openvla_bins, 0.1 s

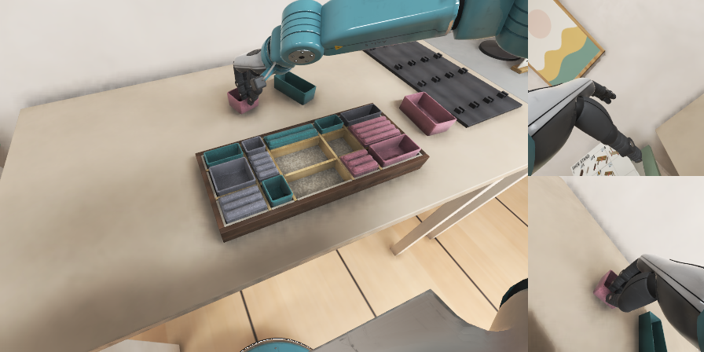R -36 -182 568, -9 50 86, -64 -69 34, 0, tips 15 39 123, 21 52 125, 4 52 125. L -403 -87 84, -21 5 98, 30 95 1, 96, tips 15 12 123, 21 -106 124, 4 -106 125. Base. Head -22 54. Camera 393, 0 -59 -81

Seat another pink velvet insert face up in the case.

129 123 119 128 138 142 0 128 128 129 128 127 128 128 128 128 128 128 128 128 128 128 255 128 128 128 128 128 128 128 128 128 128 128 128 128 128
